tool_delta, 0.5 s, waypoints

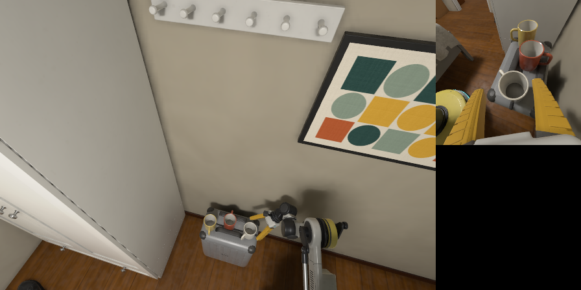R 229 1356 456, -62 77 -13, -21 0 98, 100. Camera 2002, 1 77 63, 100 -1 0

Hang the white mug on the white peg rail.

R484512547497500503500
